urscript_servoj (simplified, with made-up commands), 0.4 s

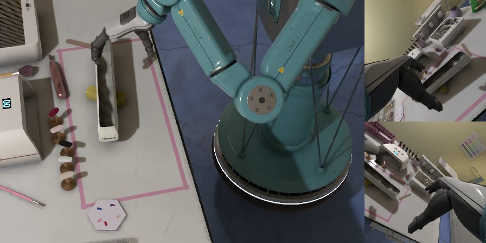R joints 118 18 -92 112 -111 90 -86, 491 -11 257, 0 0 -100, 100 0 0, 96, tips 15 -12 123, 21 106 124, 4 106 125. L joints 50 36 -32 123 33 -100 43, 522 207 151, 0 0 -100, -100 3 0, 96, tips 15 12 123, 21 -105 124, 4 -106 126. Torso joints 229. Camera 552 1171 1112, -11 -62 -78, -99 14 3
right: servoj([2.0552, 0.3135, -1.6061, 1.9515, -1.9420, 1.5633, -1.4962])
right: rq_move(0)
right: set_thumb([0.015, -0.012, 0.123])
right: set_index([0.021, 0.106, 0.124])
right: set_middle([0.004, 0.106, 0.125])
left: servoj([0.8740, 0.6358, -0.5587, 2.1439, 0.5684, -1.7507, 0.7450])
left: rq_move(0)
left: set_thumb([0.015, 0.012, 0.123])
left: set_index([0.021, -0.105, 0.124])
left: set_middle([0.004, -0.106, 0.126])
set_torso([0.229])

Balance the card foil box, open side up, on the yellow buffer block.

left: servoj([0.8730, 0.6429, -0.5483, 2.1748, 0.5840, -1.7793, 0.7563])
left: set_index([0.021, -0.106, 0.124])
left: set_middle([0.004, -0.106, 0.125])
